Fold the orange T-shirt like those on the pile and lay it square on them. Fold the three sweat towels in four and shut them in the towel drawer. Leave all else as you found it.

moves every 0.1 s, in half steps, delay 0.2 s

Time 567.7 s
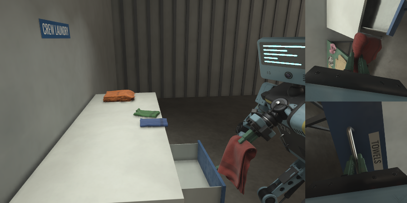C518 R591706530404514477486401497012e671674611 L593613447429571496571571504013e662582379

R515500501
R516500501
R516500501500500500500
R515500501
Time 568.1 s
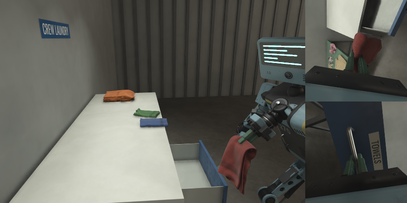C518 R594706530404514477486401497012e673674611 L593613447429571496571571504013e662582379

R515500501
R515500501
R515500501
R515500501
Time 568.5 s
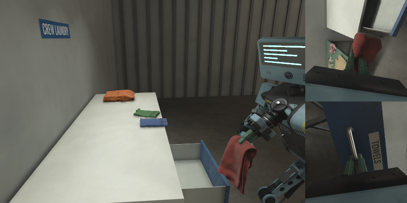C518 R596706531404514477486401497012e674674612 L593613447429571496571571504013e662582379

R515500501e501498503
R515500501
R515500501
R515500501
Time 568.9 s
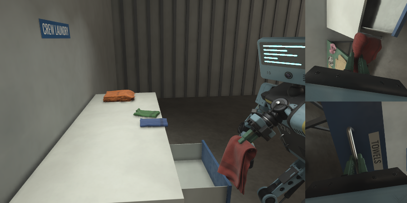C518 R599706531404514477486401497012e675674613 L593613447429571496571571504013e662582379

R515500501
R515500501
R515500501
R515500501
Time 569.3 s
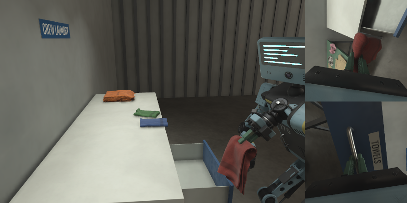C518 R601706531404514477486401497012e676674613 L593613447429571496571571504013e662582379

R515500501
R516500501
R516500501
R515500501
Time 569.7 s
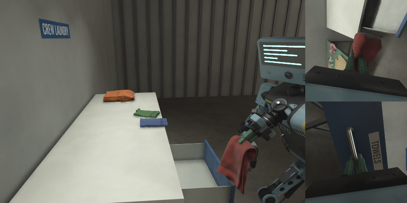C518 R604706531404514477486401497012e678674614 L593613447429571496571571504013e662582379

R515500501
R515500501
R515500501
R515500501
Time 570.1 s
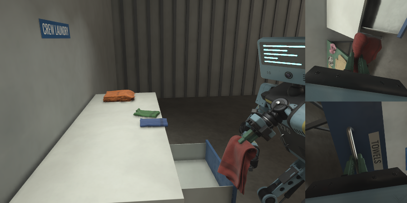C518 R606707531404514477486401497012e679674614 L593613447429571496571571504013e662582379

R515500499
R515500499
R515500499
R515500499
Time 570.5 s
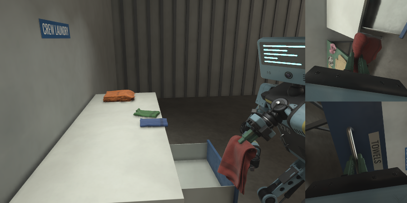C518 R609707531404514477486401497012e680674615 L593613447429571496571571504013e662582379

R515500499
R515500499
R515500499
R517500499
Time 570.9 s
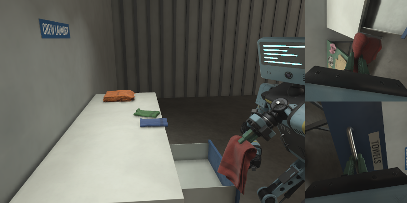C518 R611707531404514477486401497012e682674615 L593613447429571496571571504013e662582379

R517500499e501500503
R515500499
R513500498
R515500499
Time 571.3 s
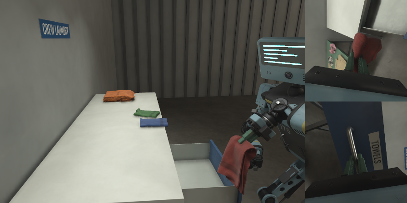C518 R614707531404514477486401497012e682674616 L593613447429571496571571504013e662582379

R517500499
R515500499
R517500499
R522500499
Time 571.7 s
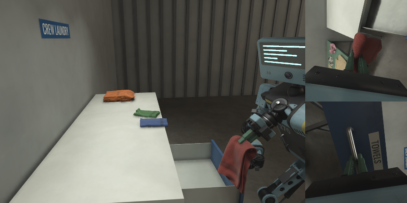C518 R616707532404514477486401497012e683674616 L593613447429571496571571504013e662582379

R501500498
hold
hold
hold
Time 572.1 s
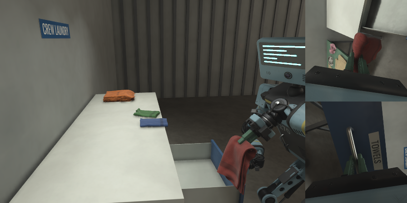C518 R616707532404514477486401497012e684674616 L593613447429571496571571504013e662582379

hold
hold
hold
hold
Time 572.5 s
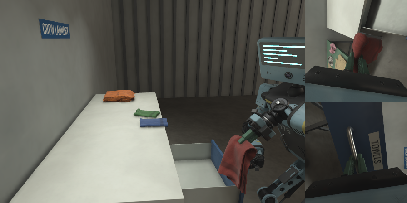C518 R616707532404514477486401497012e684674616 L593613447429571496571571504013e662582379

hold
hold
hold
hold
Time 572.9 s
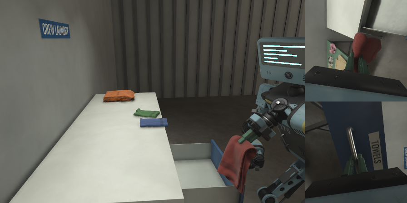C518 R616707532404514477486401497012e684674616 L593613447429571496571571504013e662582379

hold
hold
hold
hold
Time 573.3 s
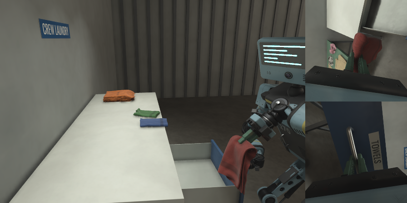C518 R616707532404514477486401497012e684674616 L593613447429571496571571504013e662582379

R501500498500500500510
hold
R501500498502500501521
R500500500
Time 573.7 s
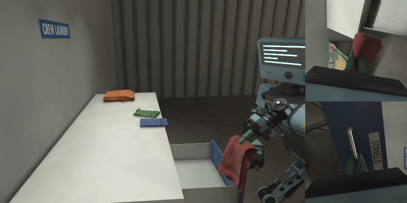C518 R616707531404514477486401497022e684675615 L593613447429571495571571504013e662582379

R500500500500500500505
R523496508 L494500504
R551492517 L489502509
R556478521499502502500 L478504520
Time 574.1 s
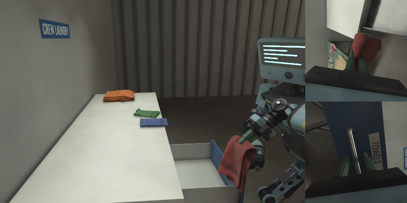C518 R616706531404514477487401497041e685674616 L593613447429571495571571504013e662582379

R542460521499504504500 L468506531501500498500
R515442518498506506500e506488519 L462510536
R494430513500506506500e494490513 L462510538499500497500
R483424507500506506500e491494508 L461508541
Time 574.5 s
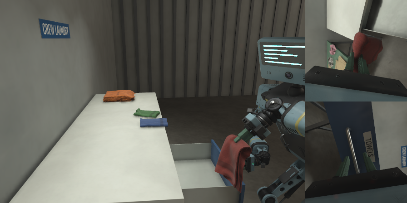C518 R627700536403513478488401497041e690672621 L588614452430572496571570505013e654581385

R478422507499506508500e489496502 L460510543501502498500
R469428511498506506500e482496504 L457512545501502498500
R457438515499506502500 L453512545499500497500
R445448517501506498500 L454512543499500497500
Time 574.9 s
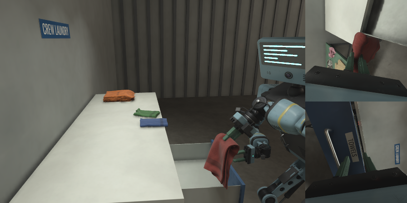C518 R623683538402508483492400498041e687670623 L579617461432573496573568505013e644580394

R438458521501506498500 L457512540501502498500
R435464522501504498500 L461512535501502498500
R435466524501504498500 L464512532e474500540
R434470526501504498500 L464512530501500498500e476498540
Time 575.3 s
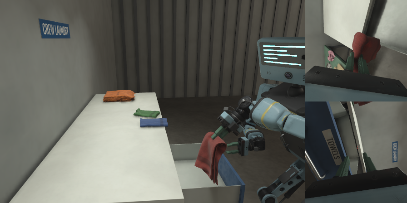C518 R610672542401509487491400498041e680668624 L568619470433574496574567504013e636581404

R433474528500504494500 L467510529501500498500
R435476531501504490500e458470517 L469512530499500497500
R437478536502502488500e458464524 L469512528499500497500
R438480540502502488500e466462526 L470512526501502498500
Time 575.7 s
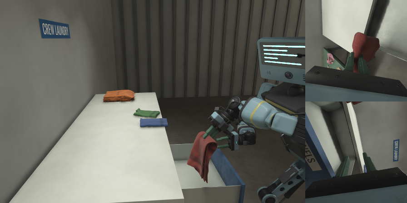C518 R595666548401513491487401498041e671663627 L561622477435576496575566505013e631582412

R440482541500502487500e470460526 L473510524501502498500
R441482543500502487500 L475508523501500498500
R442486546503500486500 L478510522499500496500
R442488548503500486500 L478508520
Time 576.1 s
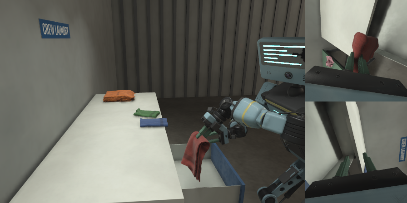C518 R581661557403522493478402498041e664654632 L554625483436577496577564505013e628583419

R443492550502502488500 L482508517501500498500
R454494543501502490500 L485508512501500498500
R468496531501500492500 L491504508
R483498518 L496502505
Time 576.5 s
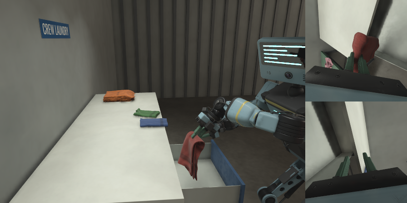C518 R569659568405531494469405497041e661646637 L550627487438578496578562505013e625585425

R493498508
hold
L501500498501500498500
hold
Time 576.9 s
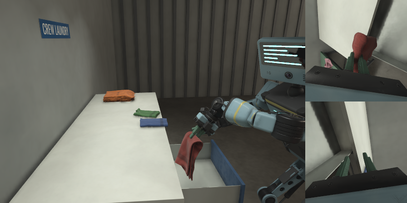C518 R565658571406534494466406497041e660644638 L549627488438578496578562505013e625585426

L500500500
hold
hold
R501502498
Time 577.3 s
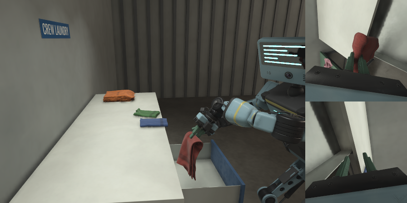C518 R565658571406534494466406497041e660644638 L549627488438579496579562505013e625585426

hold
hold
hold
hold
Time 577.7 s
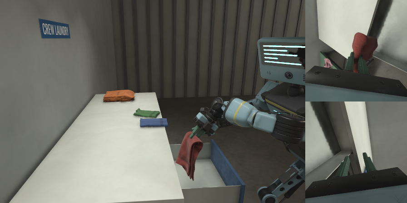C518 R565659571406534494466406497041e660644638 L549627488438579496579562505013e625585426

hold
hold
hold
hold
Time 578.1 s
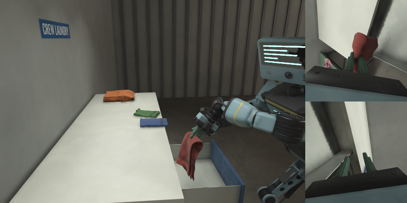C518 R565659571406534494466406497041e660644638 L549627488438579496579562505013e625585426

hold
hold
hold
hold
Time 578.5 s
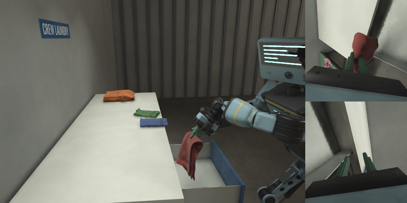C518 R565659571406534494466406497041e660644638 L549627488438579496579562505013e625585426

hold
hold
hold
hold
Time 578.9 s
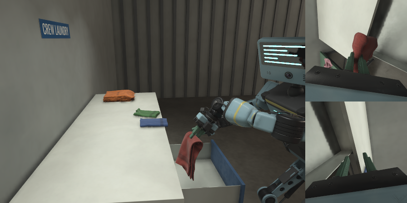C518 R565659571406534494466406497041e660644638 L549627488438579496579562505013e625585426

hold
hold
hold
hold
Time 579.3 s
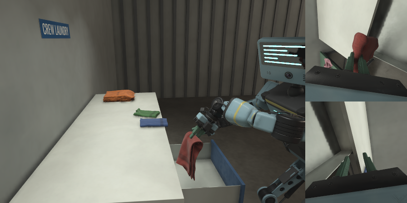C518 R565659571406534494466406497041e660644638 L549627488438579496579562505013e625585426

hold
hold
hold
hold
